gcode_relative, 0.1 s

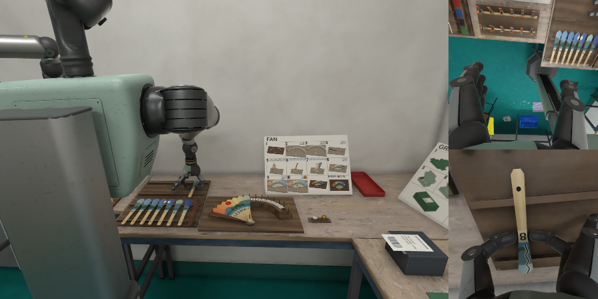R 634 -85 7, 1 3 -100, 0 100 3, 19, tips 0 -20 129, 23 102 130, 0 17 130, -23 102 129. L 418 360 415, -1 0 -100, 0 -100 0, 126, tips 0 76 145, 23 -74 147, 0 -74 147, -23 -74 147. Base. Camera -510 -392 632, 94 11 -33, 10 -99 -5

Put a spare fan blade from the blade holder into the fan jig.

T1 G91 G1 X0.0 Y0.0 Z11.0 A0.0 B0.0 C0.0 S19.2
